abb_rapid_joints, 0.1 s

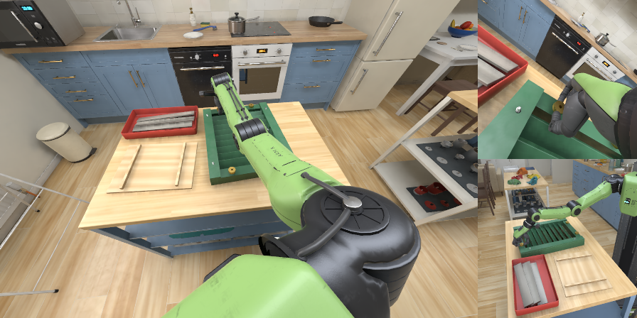R joints 63 17 38 -65 13, 748 -367 41, 0 0 -100, 91 -42 0, 10, tips 17 29 106, 18 63 107, 6 43 71, -10 40 63. Torso joints 642. Base. Head -35 52. Camera 112 -43 540, 51 -35 -79, -57 -82 0
MoveAbsJ [62.6,16.7,37.5,-65.0,12.7], vmax, fine, tool0;
g_MoveTo 9.6;
Set_thumb [17.4,28.7,106.0];
Set_index [17.8,63.2,107.3];
Set_middle [6.2,43.5,71.0];
Set_ring [-9.9,40.2,62.9];
Set_torso [642.1];
Set_base [0.0,0.0,0.0];
Set_head [-34.9,51.9];

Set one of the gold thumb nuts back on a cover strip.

MoveAbsJ [63.0,16.6,38.4,-66.3,12.6], vmax, fine, tool0;
g_MoveTo 0.0;
Set_thumb [17.7,33.6,103.9];
Set_index [18.8,56.2,104.3];
Set_middle [6.2,43.5,68.7];
Set_ring [-9.9,40.2,60.6];
Set_head [-34.8,51.9];
